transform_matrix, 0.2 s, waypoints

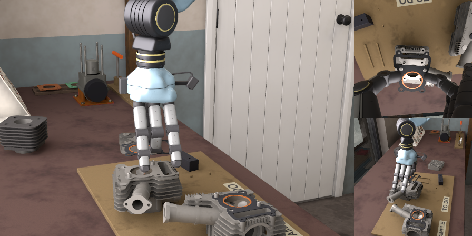R 724 109 143, 1 1 -100, -27 96 1, 50, tips 0 -38 159, 30 122 160, 0 35 161, -30 107 171. Camera 621 1205 540, 4 -96 -29, -100 -4 1
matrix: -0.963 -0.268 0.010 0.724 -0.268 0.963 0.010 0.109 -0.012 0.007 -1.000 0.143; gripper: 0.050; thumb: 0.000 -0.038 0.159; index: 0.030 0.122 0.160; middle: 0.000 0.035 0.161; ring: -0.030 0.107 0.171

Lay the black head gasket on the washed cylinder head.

matrix: -0.958 -0.285 0.010 0.724 -0.285 0.958 0.010 0.110 -0.012 0.007 -1.000 0.123; gripper: 0.035; thumb: 0.000 -0.037 0.158; index: 0.030 0.122 0.159; middle: 0.000 0.032 0.161
